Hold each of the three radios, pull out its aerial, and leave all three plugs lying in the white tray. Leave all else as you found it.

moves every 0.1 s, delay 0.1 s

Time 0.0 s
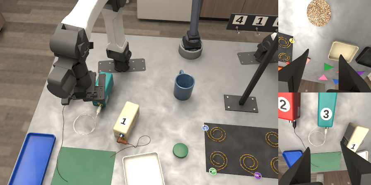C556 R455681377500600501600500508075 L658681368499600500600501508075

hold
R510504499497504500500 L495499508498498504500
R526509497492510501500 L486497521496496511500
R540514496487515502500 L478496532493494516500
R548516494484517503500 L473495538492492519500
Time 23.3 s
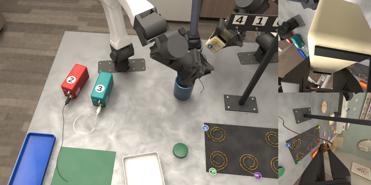C556 R553662380585550482553416513013 L565675424443580482579547461050

hold
hold
hold
hold
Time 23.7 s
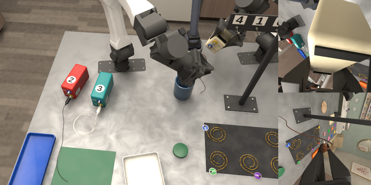C556 R553662380585550482553416513013 L565675424443580482579547461050

hold
hold
hold
hold
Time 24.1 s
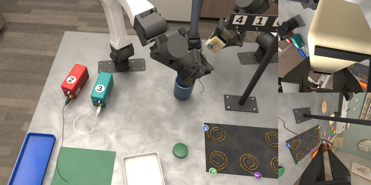C556 R553662380585550482553416513013 L565675424443580482579547461050

hold
R487504479502506503500 L487495487497498509500
R473512465507511506500 L480499471493494515500
R462519455512515509500 L472500460491491520500
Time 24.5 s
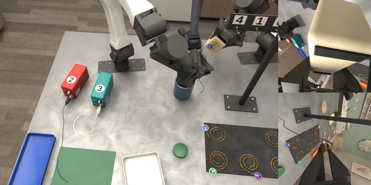C556 R551663377583552480555417510013 L564675422441578479578549461050

R460522456514515509500 L470498457491490521500
R458522457515514509500 L469493459492490523500
R456522456515515510500 L469490461495490524500
R454522455516515510500 L470489465498490525500
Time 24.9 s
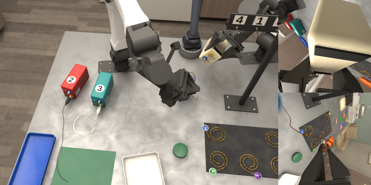C556 R539670364574563476563423490013 L558678410433566466574558465050

R454524455515515510500 L471487470500490525500
R454524455516515510500 L471483475502491526500
R455524455516516511500 L471479479503493526500
R455524455516516511500 L472475481504494526500
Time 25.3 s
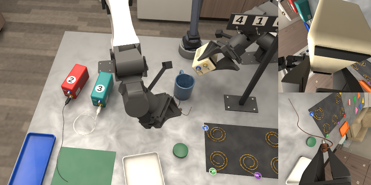C556 R523679347559577477567437462013 L549678399424548456561576477050

R456525455515516511500 L474473483505494526500
R455526456516516511500 L476470485505495527500
R455526457516516511500 L477468486505495527500
R455526456516516510500 L479465487506496527500
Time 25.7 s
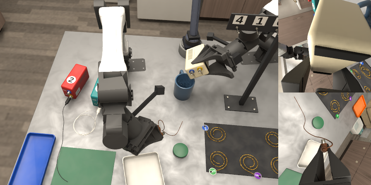C556 R510686333547586481566452443013 L543676394419536454546588487050

R458525459516515510500 L481462488506497527500
R469519471512511507500 L482460489506498528500
R482513486 L483460491506498528500
R492506497 L484459491506498528500
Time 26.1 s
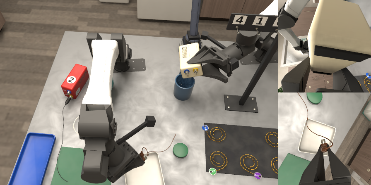C556 R497693319534593489560469426013 L537670390415521452525597498050

L486457491506498528500
L487455490506498528500
L487452490505499528500
L486449490504498529500
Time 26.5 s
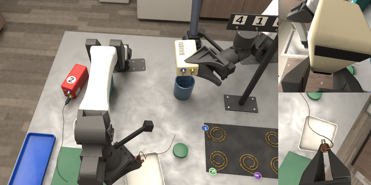C556 R496694319533594490559471425013 L532663386414504449498599511050

L487444489503498530500
L488441488503497531500
L491441489502497530500
L495450493500498524500
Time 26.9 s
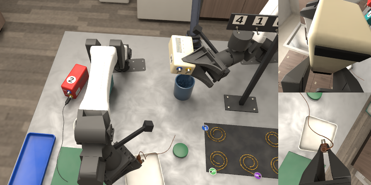C556 R496694319533594490559471425013 L528656382416491446478596519050

L499459498
hold
hold
R499516499502502501500
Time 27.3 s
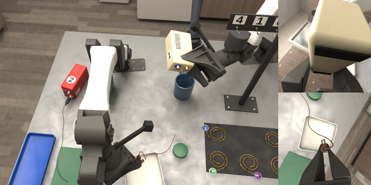C556 R496694319533594490559471425013 L526651380419484444466592522050

R502530499503502502500
R503541501
R504543503504502502500
R506541503
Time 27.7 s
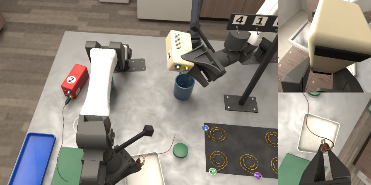C556 R496702318532594491558473423013 L526651380419484444466592522050

R507536502
R506532501502500501500
R504528501
R502522501
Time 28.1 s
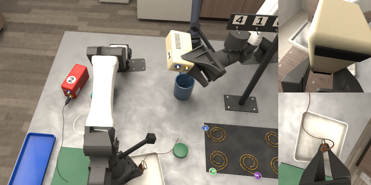C556 R498712318531595492558475423013 L526651380419484444466592522050

R501516502502500501511
hold
hold
hold
